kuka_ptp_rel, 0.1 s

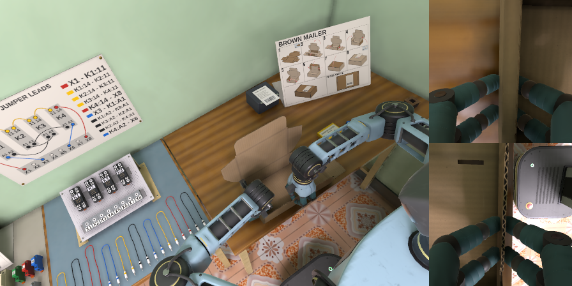R joints 70 27 -85 117 -106 94 89, 341 -32 56, -3 1 -100, -100 1 3, 0, tips 19 -5 129, 19 8 130, -19 6 130, -19 -6 130. L joints 74 46 -94 123 -119 79 -11, 398 113 24, 19 -4 -98, -4 -100 4, 4, tips 19 13 127, 19 -7 127, -19 -7 128, -19 13 127. Torso joints 659. Base. Camera 105 281 888, 59 -18 -79, -50 -85 -18

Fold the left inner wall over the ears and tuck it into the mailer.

R: PTP_REL {A1 0.00, A2 0.00, A3 0.01, A4 -0.05, A5 0.02, A6 -0.01, A7 -0.05}
R: GRIP(0.6)
L: PTP_REL {A1 0.12, A2 -0.81, A3 -0.31, A4 -0.33, A5 -0.34, A6 0.98, A7 0.41}
L: GRIP(0.0)
